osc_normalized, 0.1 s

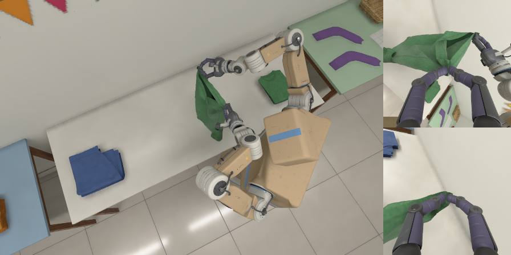R 538 -210 508, 81 7 -58, 36 -84 41, 0, tips 0 -10 144, 0 6 144. L 329 -62 508, 58 -58 -58, 34 -47 81, 0, tips 0 9 144, 0 -6 143. Base. Camera 237 390 1512, 18 -28 -94, -87 -48 -2

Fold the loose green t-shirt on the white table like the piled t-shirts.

[-0.003, -0.011, 0.000, 0.000, 0.000, 0.000, 1.00, 0.000, 0.000, 0.000, 0.000, 0.000, 0.000, -0.003, -0.011, 0.000, 0.000, 0.000, 0.000, 1.00, 0.000, 0.000, 0.000, 0.000, 0.000, 0.000, -0.081, -0.124, 0.000]
